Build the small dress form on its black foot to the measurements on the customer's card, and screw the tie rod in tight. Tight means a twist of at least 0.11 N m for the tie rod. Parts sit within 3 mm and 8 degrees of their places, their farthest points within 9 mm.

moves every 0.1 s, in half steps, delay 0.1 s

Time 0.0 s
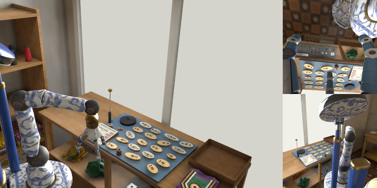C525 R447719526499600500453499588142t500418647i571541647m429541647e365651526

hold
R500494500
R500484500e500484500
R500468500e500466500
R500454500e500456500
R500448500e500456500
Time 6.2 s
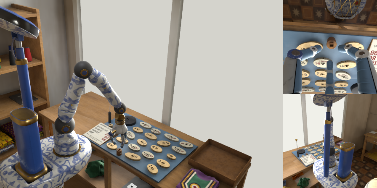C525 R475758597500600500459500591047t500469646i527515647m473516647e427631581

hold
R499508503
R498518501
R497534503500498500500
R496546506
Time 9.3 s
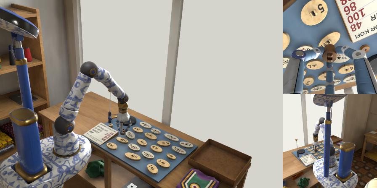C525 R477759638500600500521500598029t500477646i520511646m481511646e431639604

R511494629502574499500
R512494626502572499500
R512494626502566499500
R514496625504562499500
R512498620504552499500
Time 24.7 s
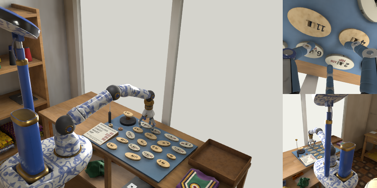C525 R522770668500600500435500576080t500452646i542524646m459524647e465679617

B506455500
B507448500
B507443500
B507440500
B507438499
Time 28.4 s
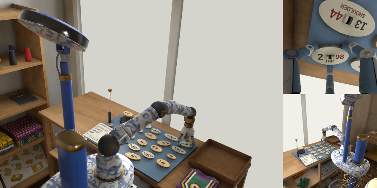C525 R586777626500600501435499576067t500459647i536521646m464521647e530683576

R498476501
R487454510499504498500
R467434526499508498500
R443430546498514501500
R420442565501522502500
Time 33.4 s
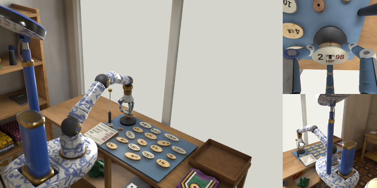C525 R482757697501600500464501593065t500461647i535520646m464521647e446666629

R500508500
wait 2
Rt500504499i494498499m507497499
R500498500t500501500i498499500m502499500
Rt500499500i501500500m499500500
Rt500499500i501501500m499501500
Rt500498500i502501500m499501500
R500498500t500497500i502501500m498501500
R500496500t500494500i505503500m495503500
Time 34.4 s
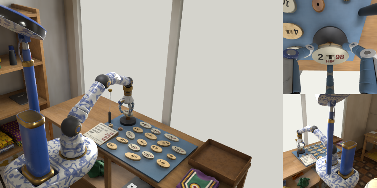C525 R482758697501600500464500593069t500458647i537521646m463522647e446667630

R500492500t500492500i506503500m494503500
R501482497i505503500
R503472492
R513462472
R525458448
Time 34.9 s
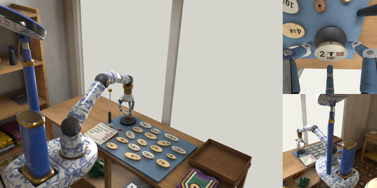C525 R483754696501600500464500593084t500450647i543525646m457525647e446665629

R537474419
R547494400
R554508391
R554514391
R554516389
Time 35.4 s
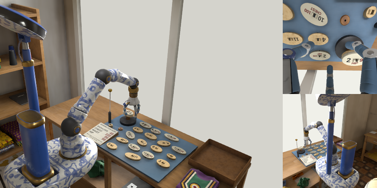C525 R495751673501600500464500593084t500450647i543525646m457525647e449653615

R554514389
R554514389
R554514391
R552516392
R552514392498502501500
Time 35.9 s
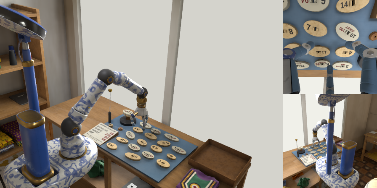C525 R509755644500600501464500593084t500450647i543525646m457525647e454648601

R554514389
R554516389
R554516389
R554514389
R554514389
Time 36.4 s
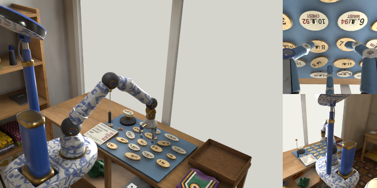C525 R523759614500600500464500593084t500450647i543525646m457525647e462648589

R554514389
R554516391
R551518394
R546524403
R540528416
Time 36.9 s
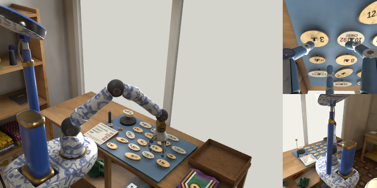C525 R538763586500600500464499593084t500450647i543525646m457525647e471653576

R527530447
R512528476
R503516492
hold
hold
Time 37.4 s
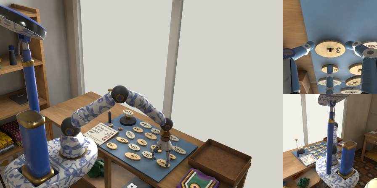C525 R543770576500600500464500593084t500450647i543525646m457525647e476659570

hold
R501508502500502500500t500503500i498499500m502499500
R499516503i496498500m503498500
R499524503498502501500t500507499i491495499m508495499
R501526502t500501500i499499500m501499500e510514513
R501526502t500499500i502501500
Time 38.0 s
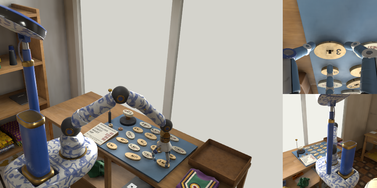C525 R542773576500600500466500594076t500454646i539523646m460523647e478660571

R500522500
hold
hold
hold
Rt500506500i495497500m505497499
Rt500511500i490494500m510494499
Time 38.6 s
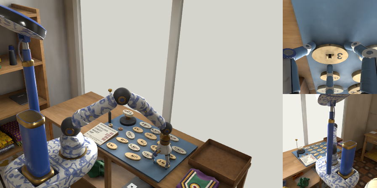C525 R542777576500600499466500594078t500453646i541524646m459523647e479662572

Rt500512500i490494500m510494500
Rt500501500i498499500m502499500
Rt500502499i495498499m505497499
Rt500504498i493496498m508496498
R500494500
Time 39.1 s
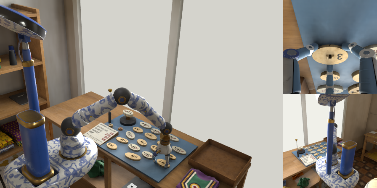C525 R542777576500600499466500594065t500460646i535520646m465520647e479662572

R498480501t500507499i492496499m509495498
R494460513
R486440531
R474438560
R462452585
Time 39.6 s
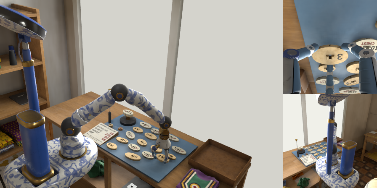C525 R540767581500600499466501594064t500461646i535520647m465520646e475658573

R454468604500500500500
R451478611
R451482611
R450484614
R452484613503498501500
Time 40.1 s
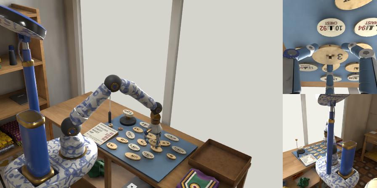C525 R528760608500600499466501594064t500461646i535520647m465520646e466650585

R452484613t500505499i491497498
R450484614
R451484611
R452484613
R451484611
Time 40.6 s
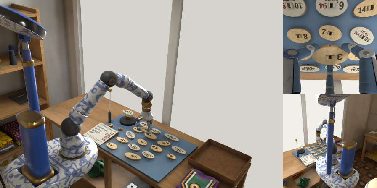C525 R515756638500600499465501594064t500461646i534520646m465520646e459649598

R449484612
R450482614502498499500
R452484613
R451484611
R451484611
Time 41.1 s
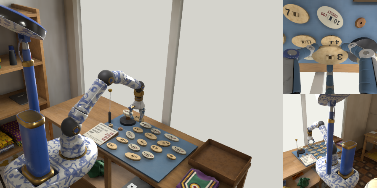C525 R501752668500600500464501593064t500461646i534520646m465520646e453653611

R451484611
R453488606
R457492598
R466498578
R479508547
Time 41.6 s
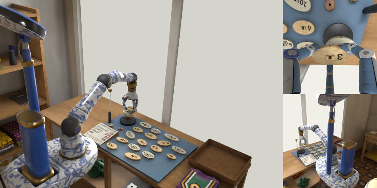C525 R489748696500600499464501593064t500461646i534520646m465520646e449665626

R490510523
hold
hold
hold
hold
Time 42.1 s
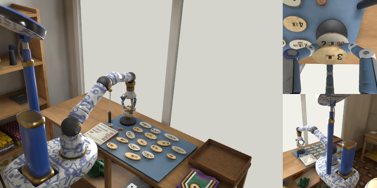C525 R487750701500600500464500593064t500461646i534520646m465520646e448670631

hold
R496502495
R490502491
R482506488
R478510487500502500500
R483514489
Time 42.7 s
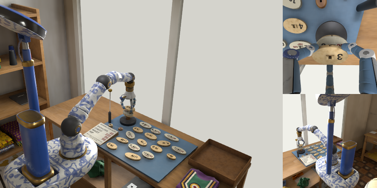C525 R485751699501600500464500593064t500461646i534520646m465520646e447667629

R492518495
R499516498
R499512498
R501506497
R502504499
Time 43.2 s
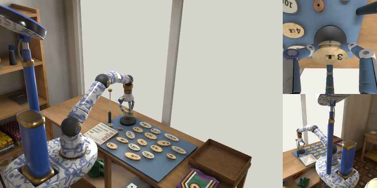C525 R483754698501600500465500594063t500461646i534520646m465520646e446666629

R503504501
R500504500
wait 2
Rt500504500i494498499m507497499
R500500500t500501500i498499500m502499500
Rt500499500i501500500m499500500
Rt500499500i501501500m499501500
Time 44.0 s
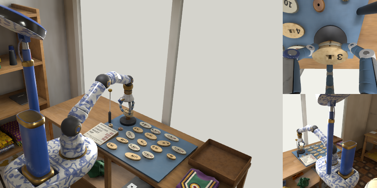C525 R483755698501600500465500594065t500460647i535520647m464520647e446666629

Rt500498500i502501500m499501500
Rt500497500i502502500m498501500
R500496500t500494500i505503500m495503500
R499492498t500493500i505503500
R499480498
R502466495i503501500
R514452480
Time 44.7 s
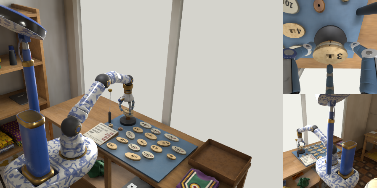C525 R483754697501600500465500594079t500452647i540523646m459523647e446666629

R525452458e499464470
R542476432e506460461
R557512414
R560548410
R555574416
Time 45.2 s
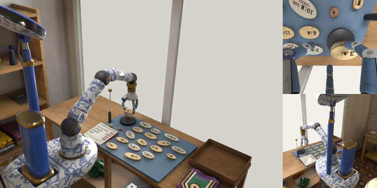C525 R491747684501600500465500594081t500452647i542524646m458524647e448657620

R545588429
R536586443500500500500
R523568465
R509544486
R501522497500500500500
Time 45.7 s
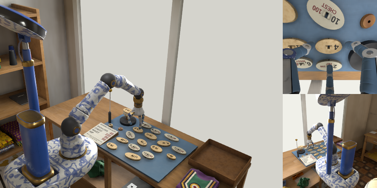C525 R502767668500600501465499594081t500452647i542524646m458524647e456660616

hold
hold
R500498500
R500500500t500502500i498499500m502499500
R500506500t500504500i495498500m505498500
R500514500t500502500i498499500m502499500
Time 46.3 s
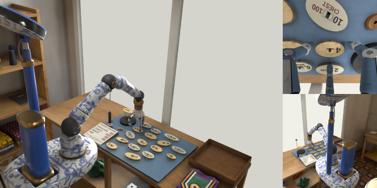C525 R503770667500600501465499594080t500452647i542524646m458524647e457661616

R500522500t500503500i496498500m504498500
R500526500t500499500i501501500m499501500
R500524500
R500518500t500499500m498501500
R500510500i501500500
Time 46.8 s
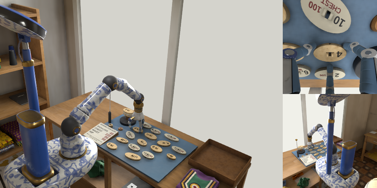C525 R503776667500600500465500594075t500454647i539523647m461523647e459664618

hold
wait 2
Rt500506500i495497500m505497500
Rt500511500i490495500m510494500
Rt500512500i490494500m510494500
Rt500502500i497499500m503498500
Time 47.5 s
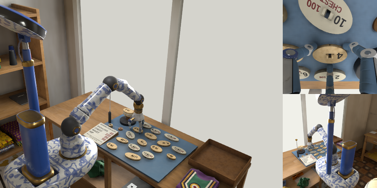C525 R503777667500600501465500594067t500459647i536521647m464521647e459665618

Rt500503498i494497498m506496498
Rt500505498i492496498m508495497
R500492500i493496498
R500478500m508496498
R496452506
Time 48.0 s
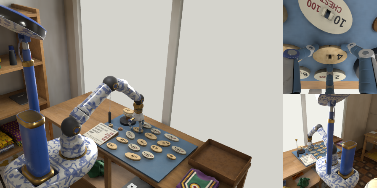C525 R503776667500600500465500594061t500461646i534519646m466519646e459664618

R491420516
R484400530497500499500
R478392547
R471398565
R464410578
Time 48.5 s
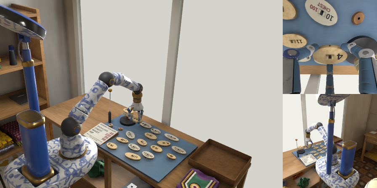C525 R500756673501600500465501594061t500462646i534519646m466519646e453657616

R459436589
R457468594
R464498578
R476516550
R490516523i493498498
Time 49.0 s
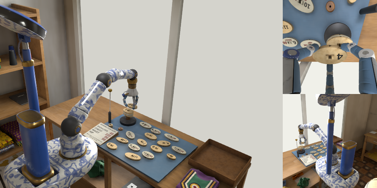C525 R490742695501600499465501594061t500462646i534519646m466519646e448664627

R497508510
hold
R500500500
hold
R497502499
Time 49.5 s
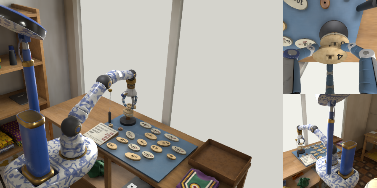C525 R488744698501600499465501594061t500462646i534519646m466519646e448668629

R490508497
R480514497
R473524497
R476526499
R487524499
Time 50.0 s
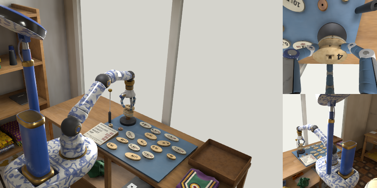C525 R484747698501600499465501594061t500462646i534519646m466519646e446665628

R496520500
R500516500
R500510500
hold
hold
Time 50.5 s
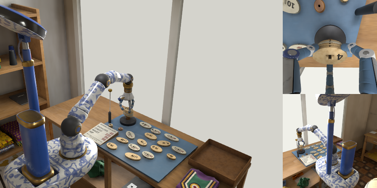C525 R483752698501600499465501594061t500462646i533519646m466519646e446666629

Rt500502500i497499500m504498500
R500500500t500499500i500500501m501500500
Ri501500500m499500500
Rt500498500i501501500m499501500
Rt500498500i502501500m498501500
R500498500t500497500i502502500m498502500
R500496500t500494500i505504500m495503500
R501492497
R501480497t500496500i504503500
R498466494m498501500
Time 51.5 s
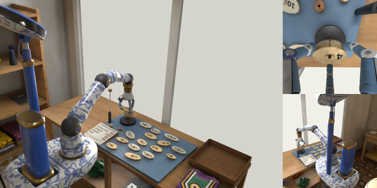C525 R483752698501600499465501594074t500455646i539522646m461522647e446665629

R492452475
R485450450
R476470417
R469498392
R466520380499500503500
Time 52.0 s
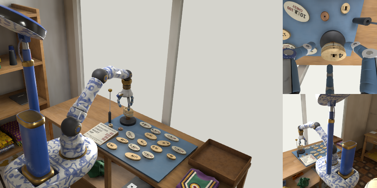C525 R480742688501600500465500594078t500453646i540524646m459523647e442653620

R465532376
R465540376
R464540379
R465542376
R465542376
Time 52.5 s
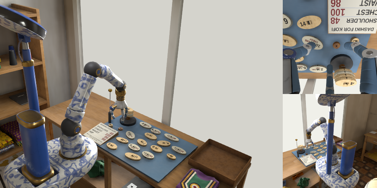C525 R471750655500600500465500594078t500453646i540524646m459523647e435637601

R466542378
R465544383
R468548390
R472550406
R482544436
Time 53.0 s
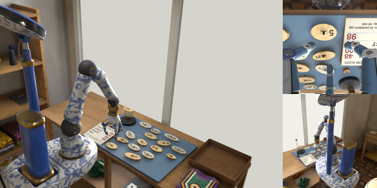C525 R462761624500600500465500594078t500453646i541524646m459523647e431631589

R490536469
R496520491500500500500
R499506498
hold
hold
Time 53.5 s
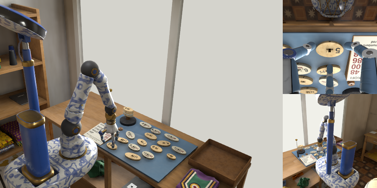C525 R459769615500600500465500594078t500453646i541524646m459523647e434632589

R503508503m501500500
R503516503t500504500i495497500m505497500
R503524501500502500500t500502500i499499500m502499500
R500528500t500504500i496497500m504498500
R500526500t500499500i501500500m499501500
